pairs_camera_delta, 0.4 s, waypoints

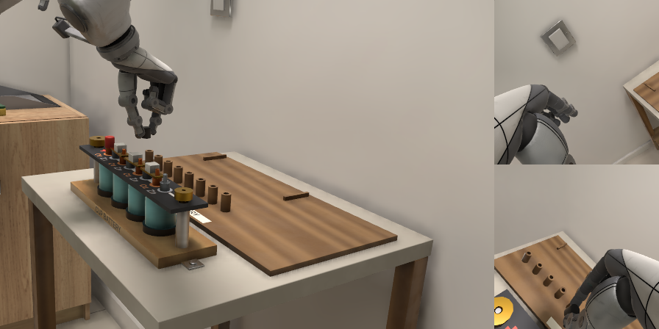R -170 -62 944, -4 95 31, 64 -22 74, 2, tips 17 39 134, 17 65 135, 7 49 68, -11 46 60. L -366 -334 1185, -7 96 28, -81 11 -58, 104, tips 9 10 133, 25 -112 135, 6 -113 135, -11 -113 131. Base. Camera 343, 7 -96 -28

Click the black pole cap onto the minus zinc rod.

R: position x=+41 y=+26 z=-120 rotation rx=-1.3 ry=+9.8 rz=+2.8 grip=-1 thumb thumb_x=+1 thumb_y=+13 thumb_z=-5 index index_x=+2 index_y=-11 index_z=-4 middle middle_x=+0 middle_y=+0 middle_z=+0 ring ring_x=+0 ring_y=+0 ring_z=+0 | L: position x=+0 y=+0 z=+0 rotation rx=+0.1 ry=+0.0 rz=+0.0 | base forward=+0 left=+0 turn_left=+0.0
